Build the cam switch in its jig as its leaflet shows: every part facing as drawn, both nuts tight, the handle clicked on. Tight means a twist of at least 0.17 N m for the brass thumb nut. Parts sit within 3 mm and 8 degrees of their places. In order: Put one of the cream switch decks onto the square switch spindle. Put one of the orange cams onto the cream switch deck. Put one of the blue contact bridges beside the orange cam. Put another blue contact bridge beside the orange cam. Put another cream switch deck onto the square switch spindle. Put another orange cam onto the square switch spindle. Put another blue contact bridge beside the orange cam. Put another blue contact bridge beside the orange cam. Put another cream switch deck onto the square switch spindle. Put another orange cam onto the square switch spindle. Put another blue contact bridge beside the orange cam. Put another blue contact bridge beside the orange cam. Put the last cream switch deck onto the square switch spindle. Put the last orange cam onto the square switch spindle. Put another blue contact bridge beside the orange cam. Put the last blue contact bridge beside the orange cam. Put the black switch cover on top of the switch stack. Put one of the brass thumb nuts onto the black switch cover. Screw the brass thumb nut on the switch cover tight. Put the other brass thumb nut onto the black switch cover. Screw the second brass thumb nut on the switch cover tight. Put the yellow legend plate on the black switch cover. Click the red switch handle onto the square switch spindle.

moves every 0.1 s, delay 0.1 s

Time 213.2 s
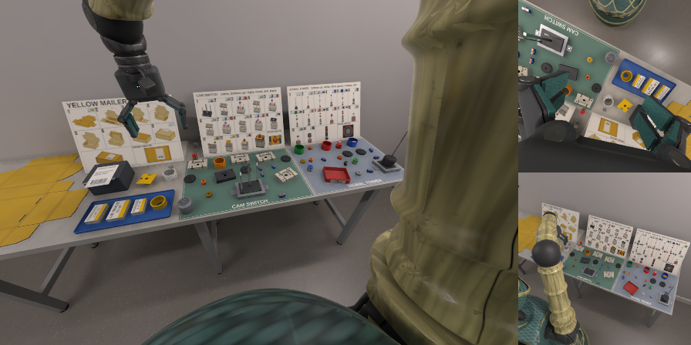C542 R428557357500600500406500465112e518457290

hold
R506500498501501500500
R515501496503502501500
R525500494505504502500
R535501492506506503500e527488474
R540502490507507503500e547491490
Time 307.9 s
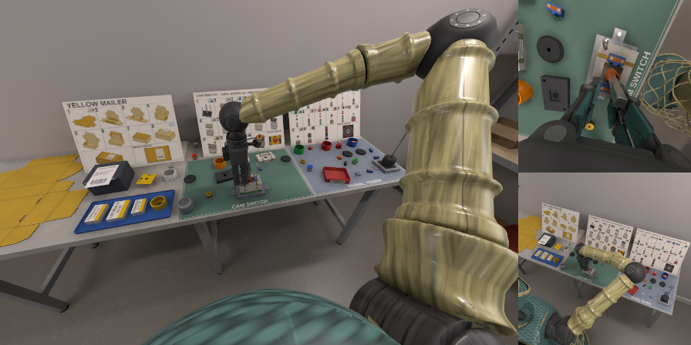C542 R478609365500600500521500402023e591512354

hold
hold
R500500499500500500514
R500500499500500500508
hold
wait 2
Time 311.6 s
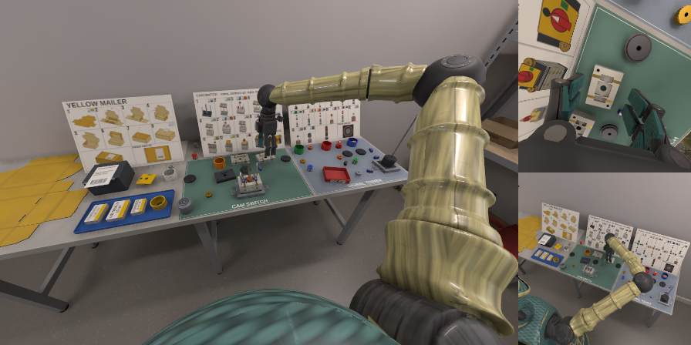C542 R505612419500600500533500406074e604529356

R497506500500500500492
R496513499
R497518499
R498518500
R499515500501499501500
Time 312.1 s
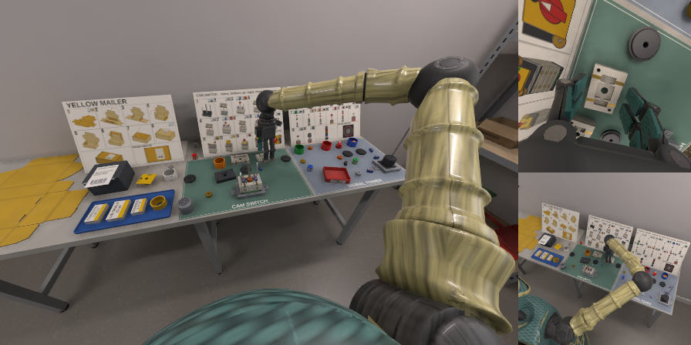C542 R504619419500600499533499406066e603530358

R500512499e502508502
R500506499500500500500
hold
hold
R500499499500500500478
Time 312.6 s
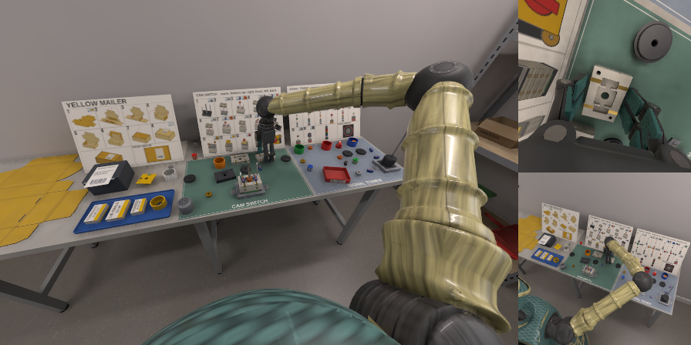C542 R504623419500600500534500406066e603532359

hold
hold
hold
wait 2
R499490500
R499479500
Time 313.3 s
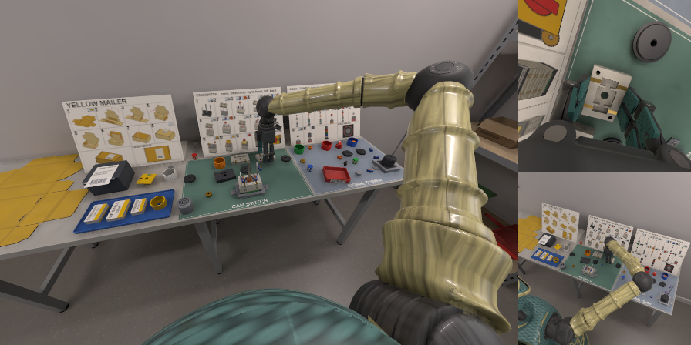C542 R504623419500600500534500406056e603532359

R498467497e503489494
R497461492500501500500e505487492
R493462480500502500500e505484490
R489467466500502500500e504483489
R486469458500503499500e504482488
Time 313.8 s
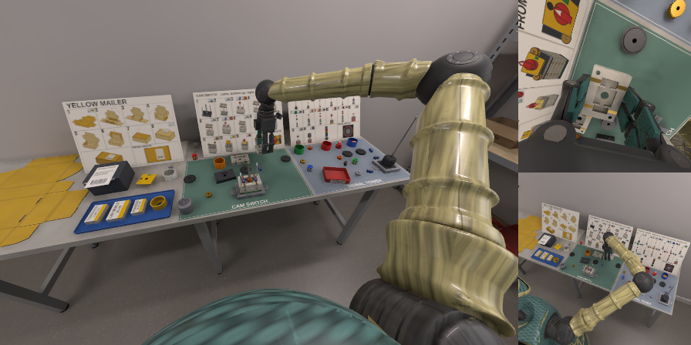C542 R502606415499600500533500405056e605526355

R485469454499503499500
R484470453499503500500
R485471454499503500500
R485471453499503500500e499482489
R485472455499503500500e498484490
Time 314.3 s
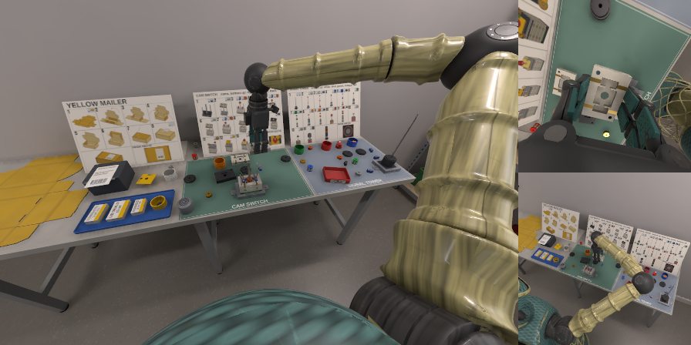C542 R495590390500600501527501404056e606515348

R487476460499503500500e496484491
R488483465499503500500e496486493
R491497473
R494509482499501500500
R496515490
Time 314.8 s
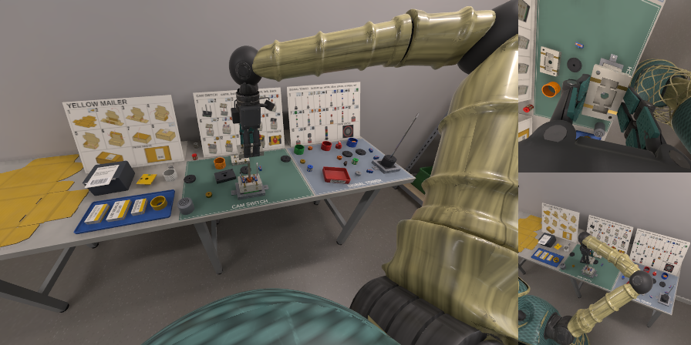C542 R488580370500600501522501403056e605507343

R498514496
R499508499
R500502500
R500500500
hold
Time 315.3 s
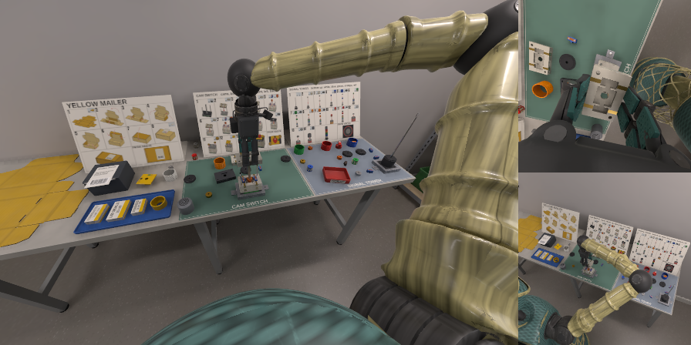C542 R487585367500600500522500402056e604508344

R499501500
R499506500
R500512499
R500515499
R500515500e499507505
R499517500e499508506
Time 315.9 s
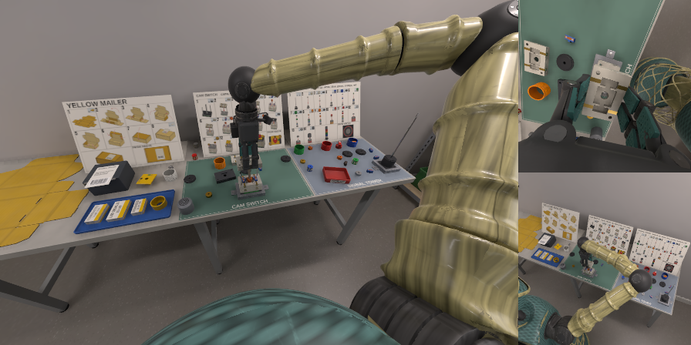C542 R487590367500600500522500402056e603509345

R500519500e498507506
R500522499e498507506
R500525499e497508507
R500523500e497508507
R499517500
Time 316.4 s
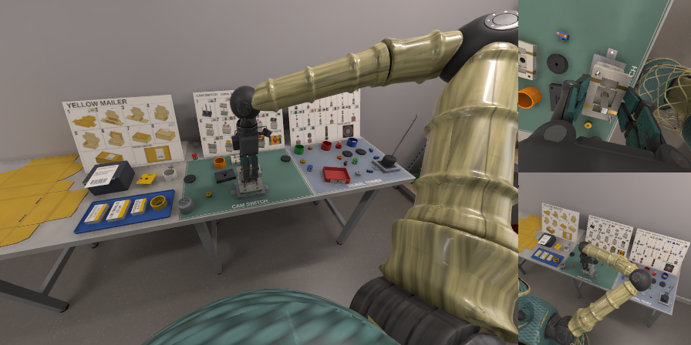C542 R487602367500600500522500402056e602513349

R500513499
R500509499
R500505499
hold
hold
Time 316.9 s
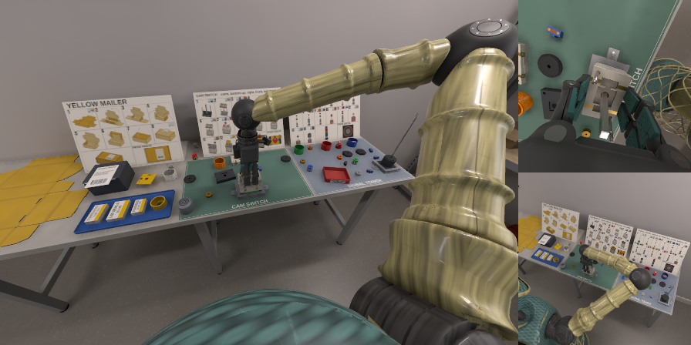C542 R487608367500600500522500402056e601515351

R500500500
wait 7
R500500500500500500515
R500500500500500500510
hold
hold
hold
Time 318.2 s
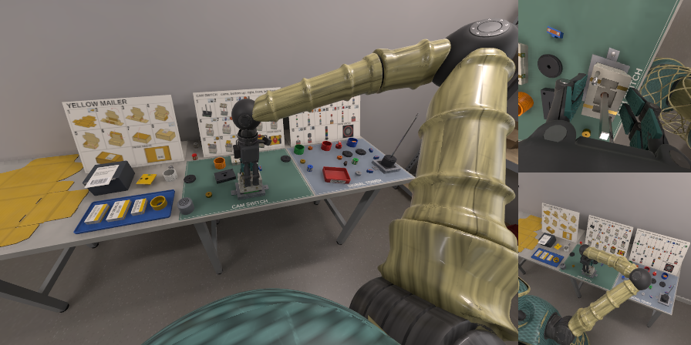C542 R487608367500600500522500402066e601515351

hold
R499490499
R499478499
R499463500e505489490
R500453501e506488488
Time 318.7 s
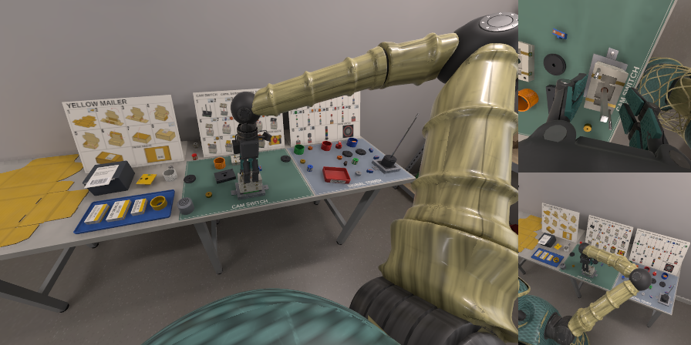C542 R487602367500600500522500402066e602513349

R501452502e506487487
R504460504500500500467e506490489
R512474514e511499492
R522489524e517509495
R532500534e522516496
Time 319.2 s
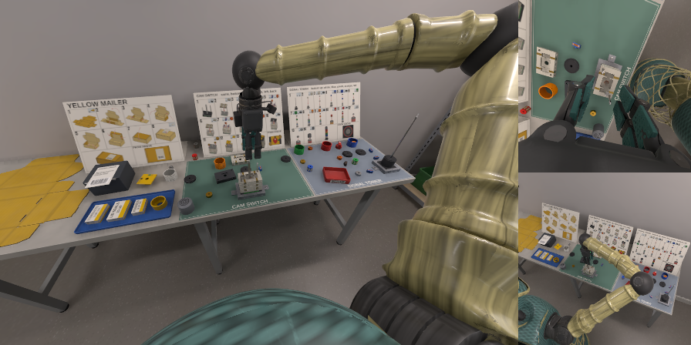C542 R491581371499600500522501402034e607508343

R538506540e524520497
R540508543e524522497
R541509544e522521497
R541509544e519519497
R541508543e516518497
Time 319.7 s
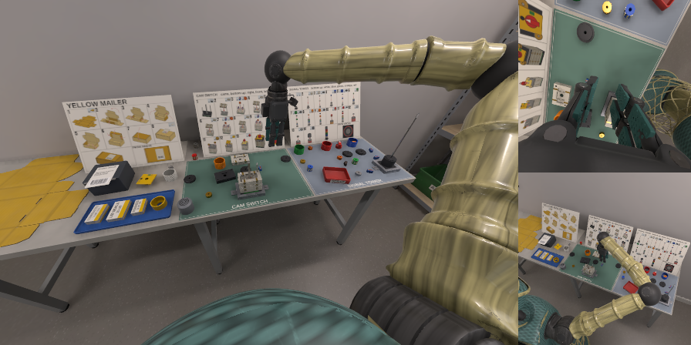C542 R512584394499600499522500402033e620520341

R541508543e514517498
R541509543e511515499
R541509544e508513500
R541508544e506512501
R540507543e503511503
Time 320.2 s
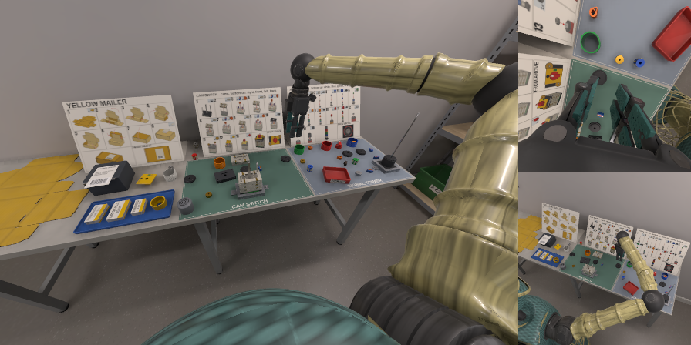C542 R536589418499600499522499402033e627528340

R538508541e501509504
R533507536e499506504
R527505529e498504504
R519503521e498504504
R512502514e498502503
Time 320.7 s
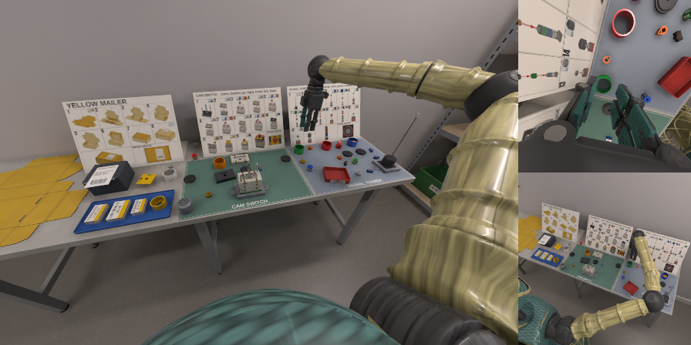C542 R554592437499600499522499402033e628533341

R506501507501500499500e499502502
hold
hold
hold
hold
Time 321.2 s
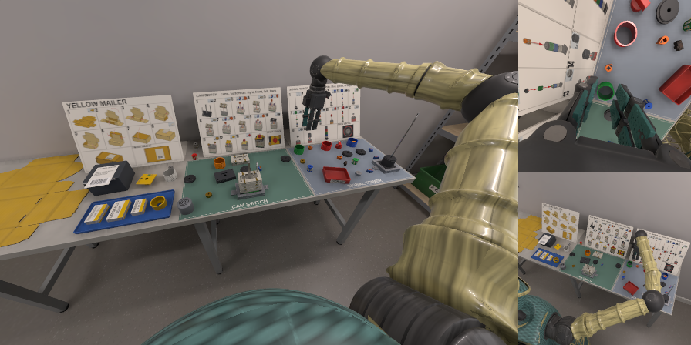C542 R557593440500600500522500402033e627534342

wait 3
R502506499
R505515500500499500500
R507524500500498500500
R508530500500498500500
R507529499500498500500
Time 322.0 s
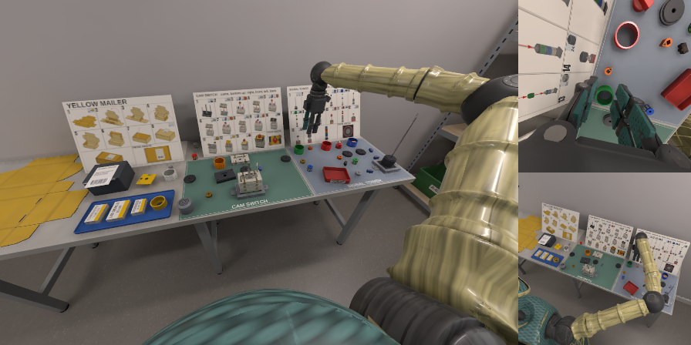C542 R559599440500600500523500403033e629536342

R504525499
R501519499e503509501
R500513499
R500506499
R500501500
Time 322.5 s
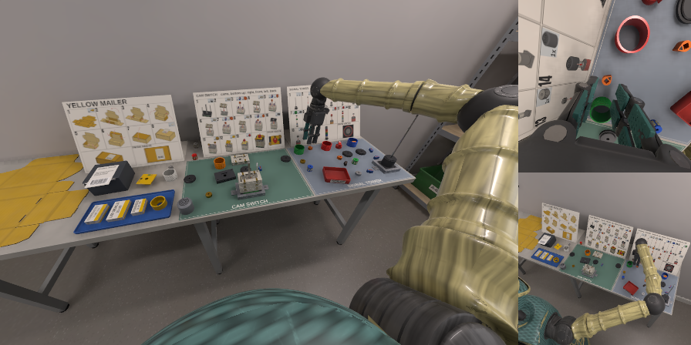C542 R561612440500600500525500403033e630541342

hold
hold
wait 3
R508501502500500500494
R516504504
R513512503
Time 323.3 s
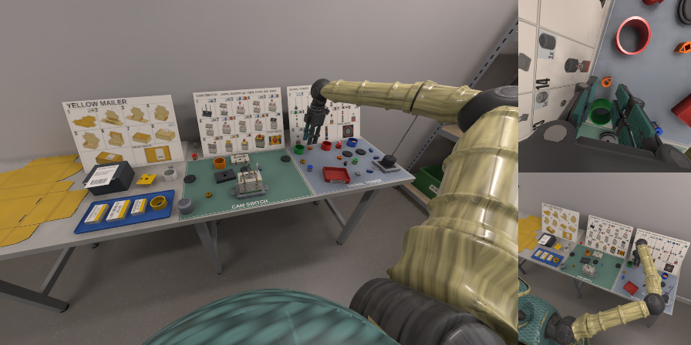C542 R563613440500600500525500403032e631541342

R505519501
R501520500
R500516499
R500509499e501506501
hold
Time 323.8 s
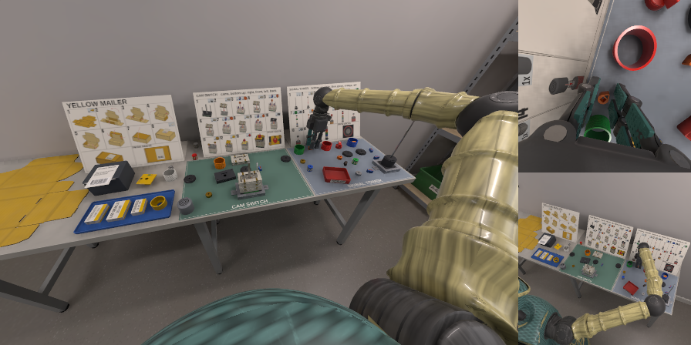C542 R566622441500600500525500403027e632544342

hold
R499498499501500500482
hold
hold
hold
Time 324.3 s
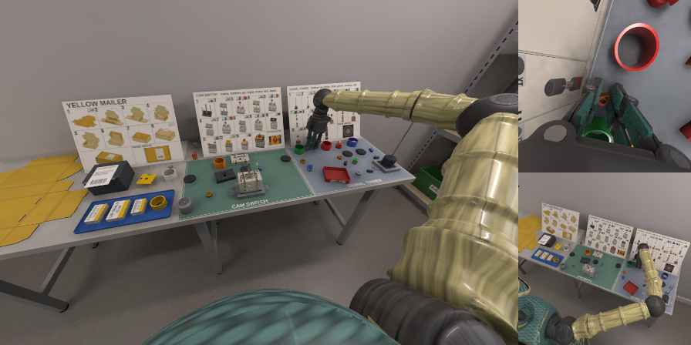C542 R566622441500600500525500403018e632545342

hold
hold
R499489500
R499476500
R499461499
R497451497499502499500e498485496
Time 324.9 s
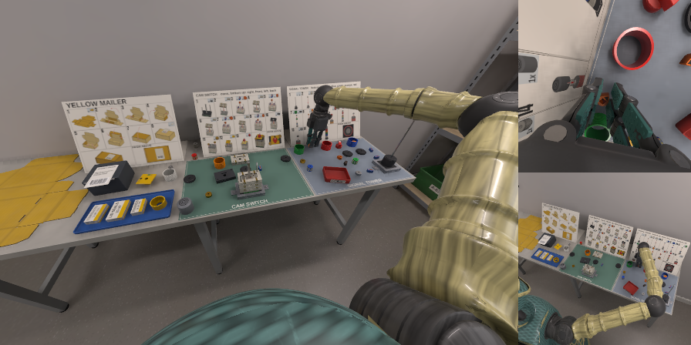C542 R566617441499600501525501403017e632543341

R489448491499510499500e497484496
R480452483500519499500e497481494
R470464473500528500500e498482494
R464476466499534500500e498483494
R462487464499537500500e496484496
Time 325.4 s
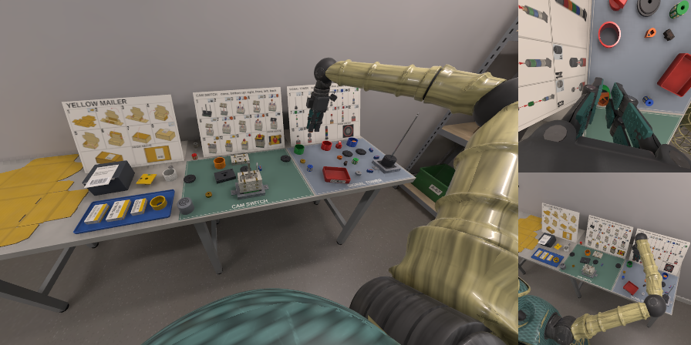C542 R558593434500600501498501400017e632535338

R461493463499538500500e495485497
R461494463499538500500e493484497
R460494462499539501500e491482498
R460494462499540501500e489479498
R459493461499540500500e486476498
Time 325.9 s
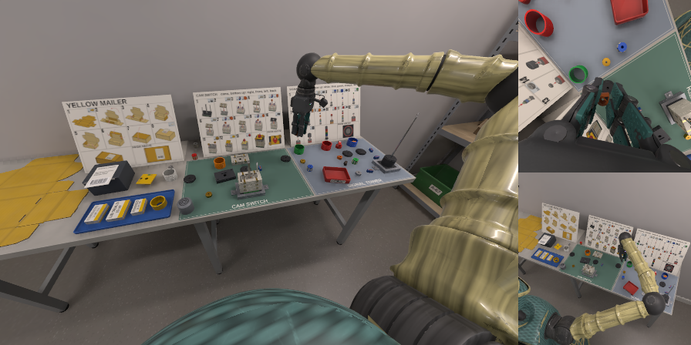C542 R537588414500600501432501427017e629525336

R460494462499540500500e484476498
R459494462499540501500e481473498
R459494461499540501500e477470497
R459493461499540500500e474467496
R458493461499541500500e470465494
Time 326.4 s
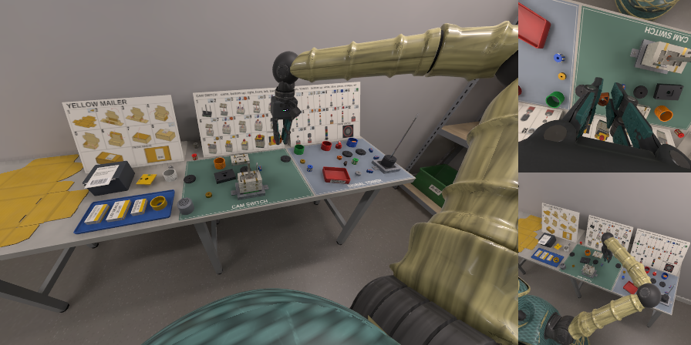C542 R515584393500600500400500495017e619510335

R459494461500540500500e468464492
R461494463500539500500e467465490
R467496468499533501500e469469491
R474500475499526501500e475476492
R484507485499517501500e483487497
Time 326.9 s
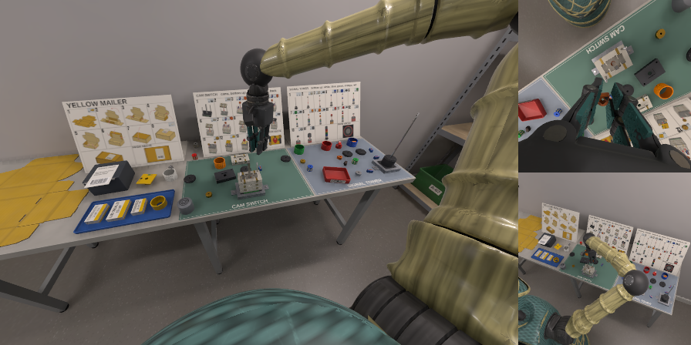C542 R494581373501600501422500562017e601491330

R492512493500508501500e490497502
R497510498
hold
hold
hold
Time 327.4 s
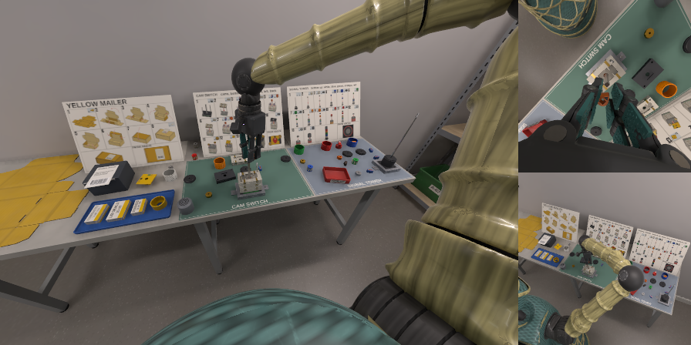C542 R489585369500600500433500574017e596487330

hold
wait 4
R494501495
R489501491
R489500491
R493500493499501500500
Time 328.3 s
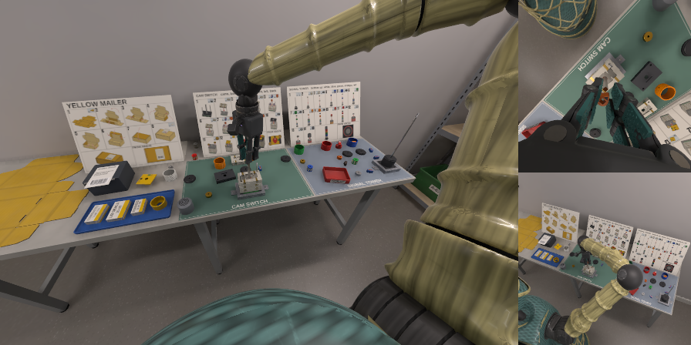C542 R487586367500600500432500574017e593486330

R497502496
R499503499500500500500
R499504500
R500506500
Re501503503
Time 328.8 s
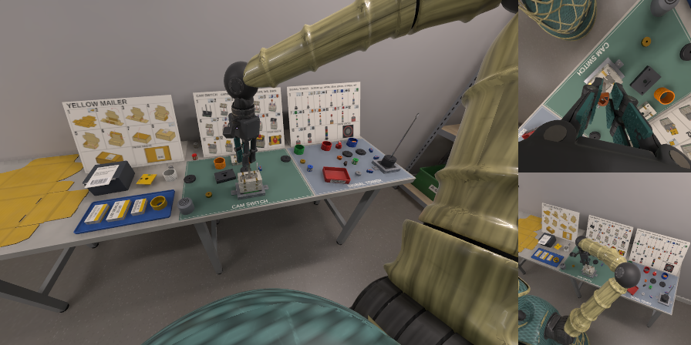C542 R485587365500600500433500574017e591485330

hold
hold
R499509499
R500518499
R500525500e495506510
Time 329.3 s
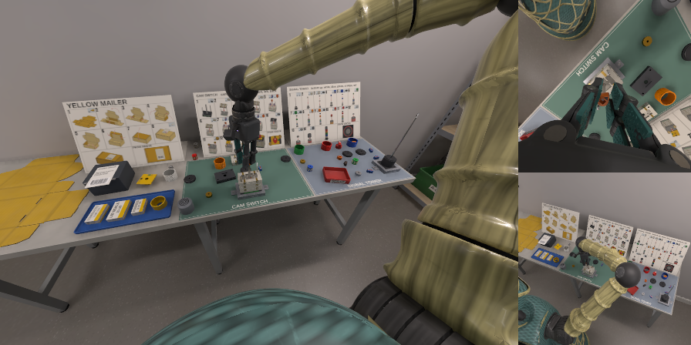C542 R485589365500600500433500574017e591486332

R500527499e494508512
R500524499e494506509
R500518500e495504506
R500513499e496503505
R500510499e497503504
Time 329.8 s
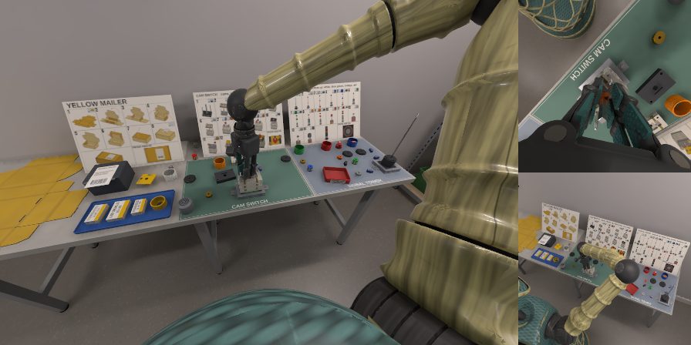C542 R485602365500600500433500574017e588489336

R500506499
hold
hold
R500500500
hold
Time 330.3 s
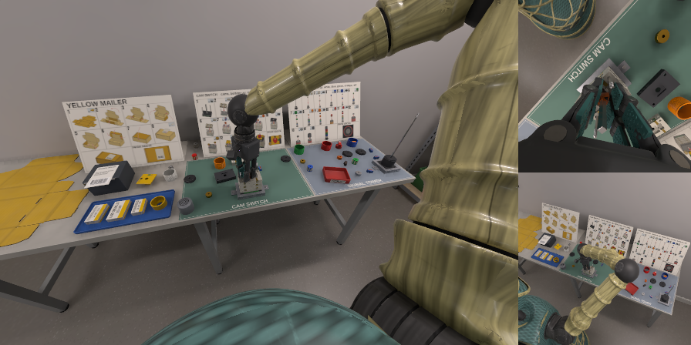C542 R485605365500600500433500574017e587489337

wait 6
R500500500500500500515
R500500500500500500509
hold
hold
hold
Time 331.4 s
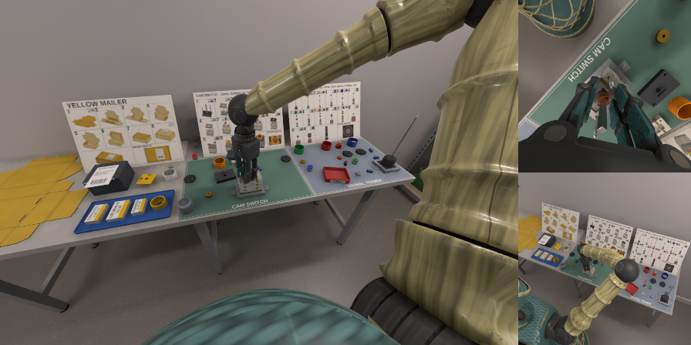C542 R485605365500600500433500574026e587490337

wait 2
R499497500
R499494500e500494500
R500490499e500489501
R500486499e500485501
R500483500e500483500
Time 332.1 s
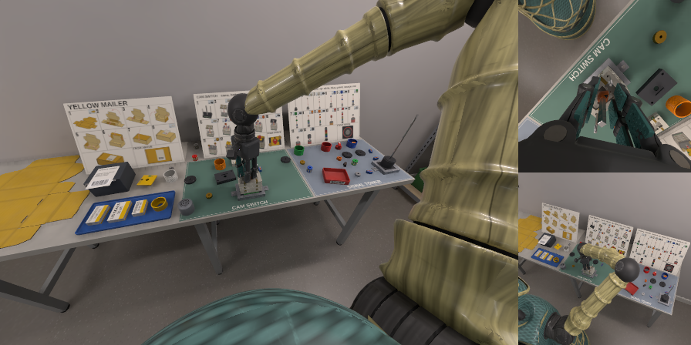C542 R485605365500600500433500574027e587490337

R500480500e500481499
R500477500e501479498
R499475500e501478498
R499478499e500479499
R500481499e500480500
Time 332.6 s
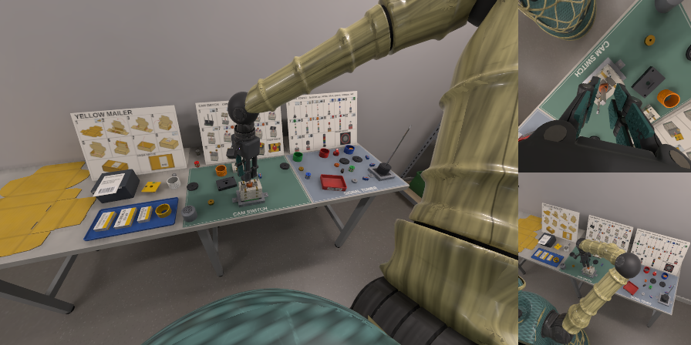C542 R485603365500600500433500574027e587489337

R500480500e500480500
R500480500e500480500
R500480500e500481500
R500481500e500481501
R499480500e500480501
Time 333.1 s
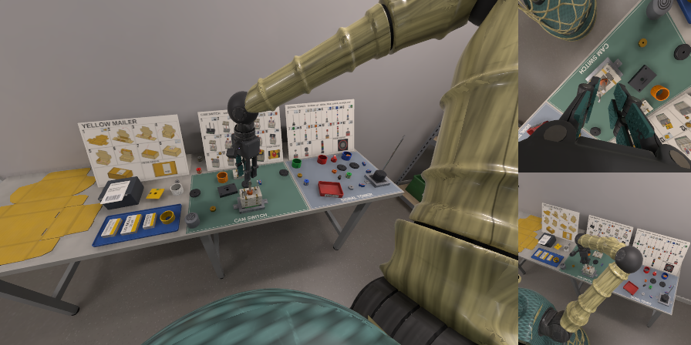C542 R485603365500600500433500574027e587489336

R499478499e500479500
R500479499e500479500
R500479500e500479500
R500480500e499479500
R500479500e500479500
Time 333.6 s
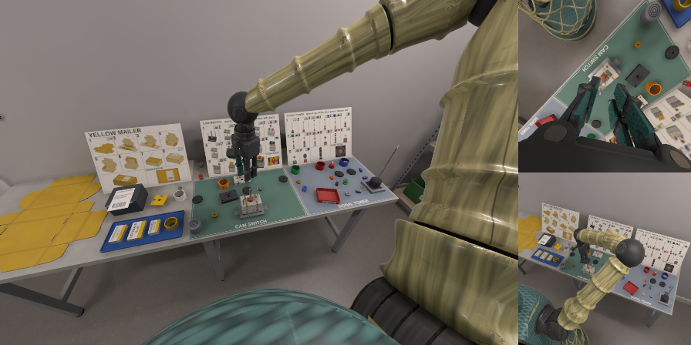C542 R485603365500600500433500574027e587489337

R499478499e500478500
R499479499e499479500
R500481500e500480500
R500480500e500480500
R500478500e500479500
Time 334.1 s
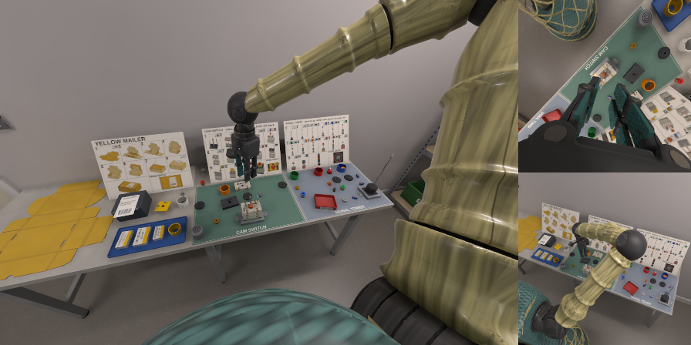C542 R485603365500600500433500574027e587489337

R500478500e500479500
R499479500e500479500
R499480500e500480500
R500481499e500481500
R500481499e500481500
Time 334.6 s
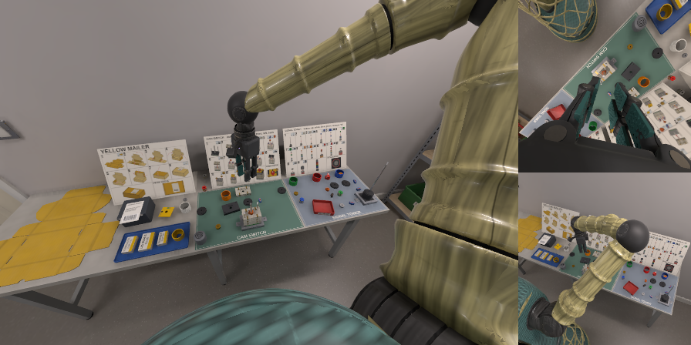C542 R485603365500600500433500574027e587489336

R500480500e500480500
R499480500e500480501
R499480500e500480500
R500481500e500480500
R500481499e500480500
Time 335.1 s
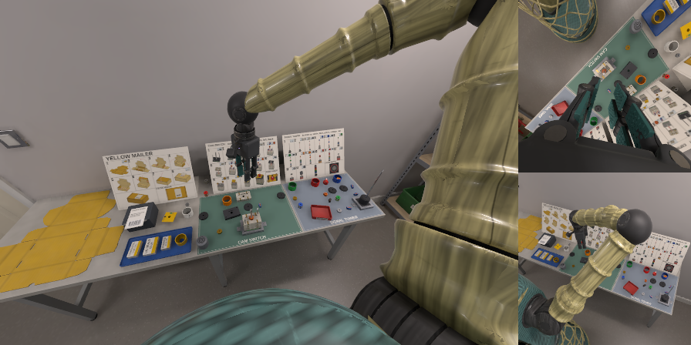C542 R485603365500600500433500574027e587489337

R500482499e499481501
R500486500e498482503
R499490500e499487502
R499494500e500493501
hold
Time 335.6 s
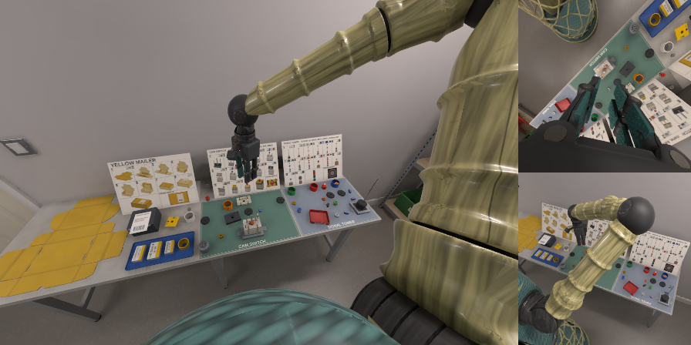C542 R485605365500600500433500574027e587490337

hold
hold
Re494492494
Re484480485
Re476473480
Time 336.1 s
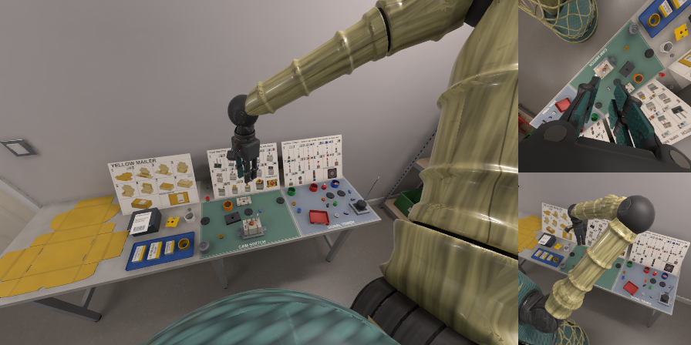C542 R485605365500600500433500574027e585488336

R499498499e474472478
Re473474478
Re472476478
Re472478478
Re471480479
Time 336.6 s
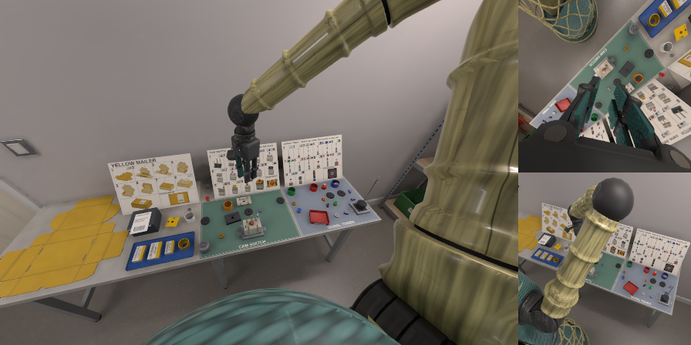C542 R485605365500600500433500574027e571474325

Re471481479
R500499500e471483479
Re471485480
Re471487481
R500499500e471488481
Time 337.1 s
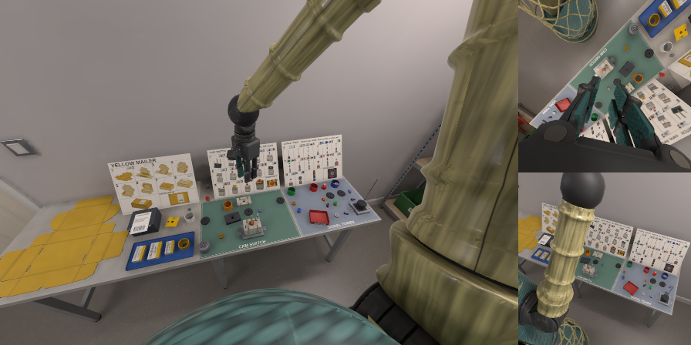C542 R485605365500600500433500574027e555464314

Re471490481
R500499500e473492483
R500499500501500500500e483495489
hold
R500500500
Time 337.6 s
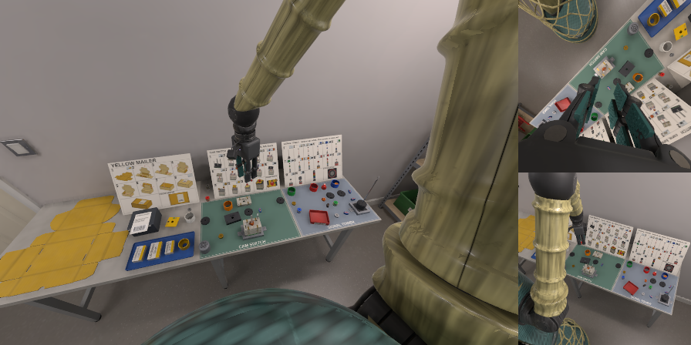C542 R485605365500600500433500574027e542460306

hold
hold
hold
B502500494
B507500482
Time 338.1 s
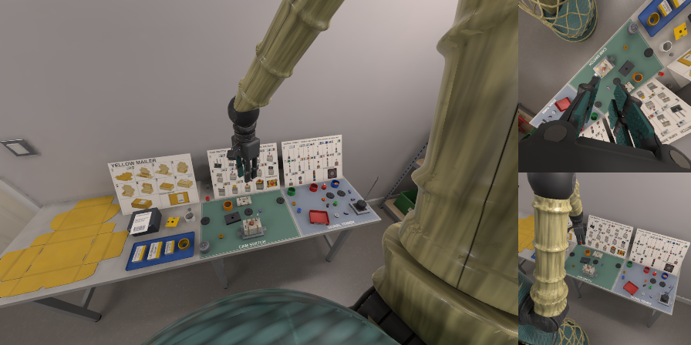C542 R485605365500600500433500574027e541460306

B513500467
R501501501 B517499453
R502501501 B521499442
B525499435
B527498430
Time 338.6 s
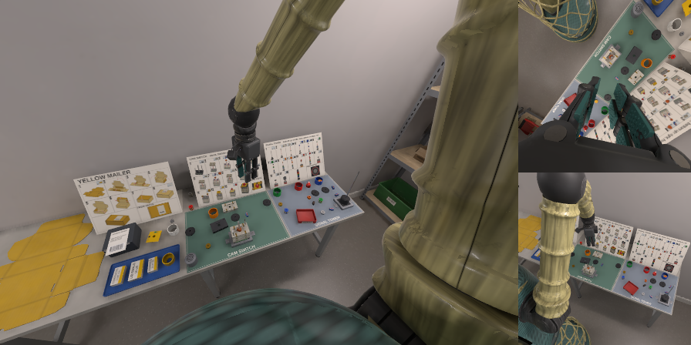C542 R486605365500600500433500574027e541460305

R500500501 B527498427
B526498431
B525498437
B522499445
B517499457
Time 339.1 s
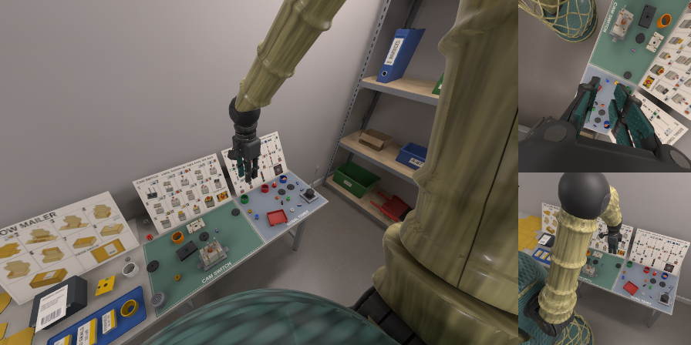C542 R486605365500600500433500574027e541460306

R498500499 B512499470
B506500484
R498499498
hold
hold
